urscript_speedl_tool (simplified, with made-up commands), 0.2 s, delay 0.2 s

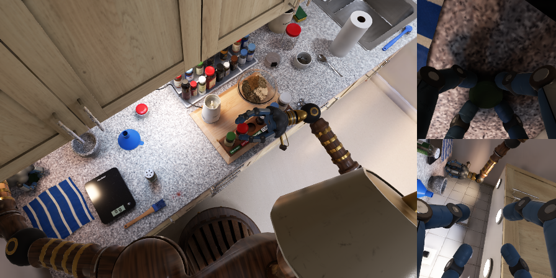R 169 1002 401, -97 0 -25, -11 -91 40, 67, tips 0 -43 179, 43 0 179, 0 43 179, -43 0 179. L -783 1314 266, 0 100 0, -93 0 -36, 40, tips 0 29 178, 30 0 179, 0 -30 179, -30 0 179. Base. Camera 1333, 3 94 34, 100 -3 0

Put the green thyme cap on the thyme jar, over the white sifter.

right: speedl(in_tool([0.000, 0.000, 0.000, 0.00, 0.00, 0.00]), a=5)
right: rq_move(167)
right: set_thumb([0.000, 0.000, 0.000])
right: set_index([0.000, 0.000, 0.000])
right: set_middle([0.000, 0.000, 0.000])
right: set_ring([0.000, 0.000, 0.000])
left: speedl(in_tool([0.002, -0.003, -0.006, 0.00, 0.00, 0.00]), a=5)
left: rq_move(222)
left: set_thumb([0.000, 0.000, 0.000])
left: set_index([0.000, 0.000, 0.000])
left: set_middle([0.000, 0.000, 0.000])
left: set_ring([0.000, 0.000, 0.000])
set_base([0.000, 0.000, 0.00])
